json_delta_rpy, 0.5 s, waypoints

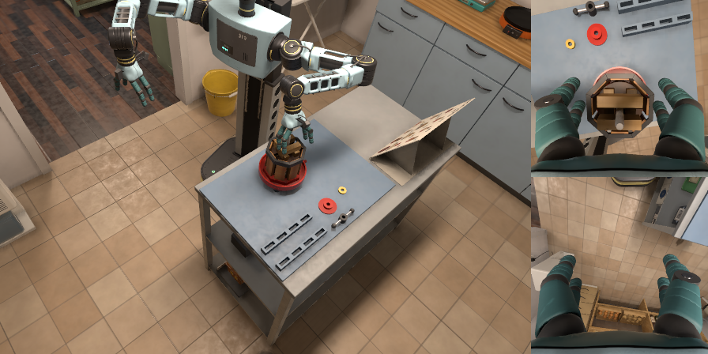R 554 -133 342, 0 0 -100, 0 100 0, 112, tips 19 -66 131, 19 66 131, -19 66 131, -19 -66 131. L 331 428 255, 15 31 -94, 89 -45 -1, 103, tips 19 59 131, 19 -60 131, -19 -59 131, -19 59 132. Base. Camera 1223 767 1285, -54 -27 -80, -54 83 9

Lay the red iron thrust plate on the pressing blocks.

{"right": {"position": {"x": 0.4, "y": 0.2, "z": -0.1}}, "left": {"position": {"x": 1.7, "y": 1.4, "z": 10.3}, "rotation": {"roll": 0.0, "pitch": 0.1, "yaw": 0.1}, "index": {"index_x": 0.0, "index_y": 0.1, "index_z": 0.1}, "middle": {"middle_x": 0.0, "middle_y": 0.4, "middle_z": 0.4}, "ring": {"ring_x": 0.0, "ring_y": 0.4, "ring_z": -0.1}}, "base": {"forward": -0.1, "left": 0.1, "turn_left": 0.0}}
